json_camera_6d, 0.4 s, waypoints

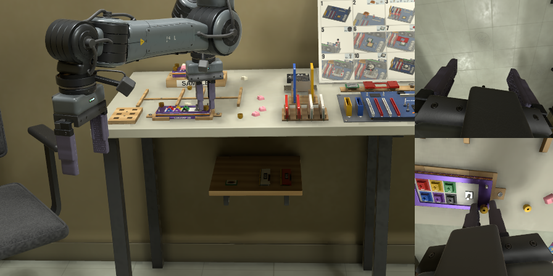R -4 -93 1901, 5 94 35, 98 -11 15, 21. L -215 33 1223, 5 94 35, 37 -34 87, 94. Base. Camera 616, -5 -94 -35
{"right": {"position": [-0.004, -0.093, 1.901], "rotation": [-0.178, -0.337, 0.924, 0.983, -0.108, 0.150], "gripper": 0.021}, "left": {"position": [-0.215, 0.033, 1.223], "rotation": [-0.929, -0.086, 0.360, 0.367, -0.341, 0.865], "gripper": 0.094}, "base": [0.000, 0.000, 0.000]}

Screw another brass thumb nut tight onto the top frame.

{"right": {"position": [-0.003, -0.093, 1.900], "rotation": [0.025, -0.351, 0.936, 0.998, -0.038, -0.041], "gripper": 0.005}, "left": {"position": [-0.215, 0.033, 1.223], "rotation": [-0.929, -0.086, 0.360, 0.367, -0.341, 0.865], "gripper": 0.094}, "base": [0.000, 0.000, 0.000]}
